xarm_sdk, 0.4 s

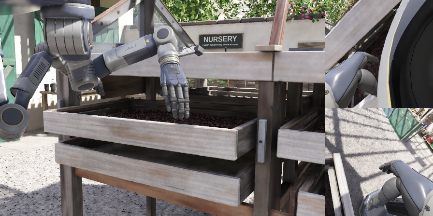R 355 -374 998, 8 0 -100, -73 -68 -5, 96, tips 15 -12 123, 21 106 124, 4 106 125, -13 107 122, -28 104 102. L 425 62 1003, 22 -4 -98, -96 15 -22, 96, tips 15 12 123, 21 -106 124, 4 -106 125, -13 -107 122, -28 -104 102. Camera -521 -880 1149, 83 54 -14, 54 -84 0
right.set_servo_cartesian([355.1, -374.3, 997.6, -176.9, -3.1, -47.3])
right.set_gripper_position(850)
right.move_thumb(14.9, -12.0, 123.1)
right.move_index(21.1, 105.6, 124.2)
right.move_middle(3.9, 106.3, 125.3)
right.move_ring(-12.6, 106.7, 121.6)
right.move_little(-28.1, 104.4, 102.2)
left.set_servo_cartesian([424.9, 62.4, 1002.8, -167.3, -0.5, -98.8])
left.set_gripper_position(850)
left.move_thumb(15.0, 12.0, 123.1)
left.move_index(21.1, -105.7, 124.2)
left.move_middle(4.0, -106.2, 125.3)
left.move_ring(-12.6, -106.9, 121.5)
left.move_little(-28.2, -104.4, 102.2)

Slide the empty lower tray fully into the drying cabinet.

right.set_servo_cartesian([355.8, -374.0, 997.8, -176.8, -3.2, -47.3])
left.set_servo_cartesian([433.2, 49.2, 1009.6, -153.8, 3.1, -108.5])
